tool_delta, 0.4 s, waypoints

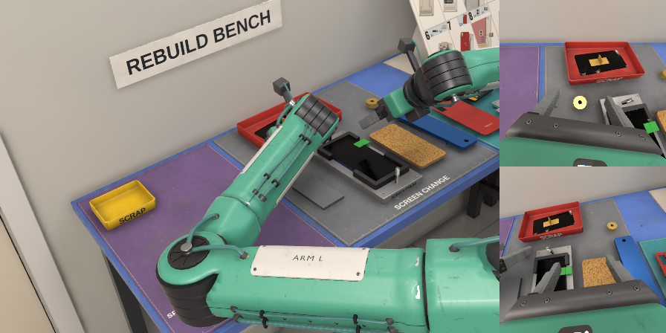R 210 640 1037, -41 69 60, 82 -1 57, 88. L 10 669 999, -20 68 70, 96 -1 29, 88. Base. Camera 719, -6 58 81, 99 11 0

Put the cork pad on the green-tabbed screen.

R452527479497499503500 L500500500501500499500 B500501500
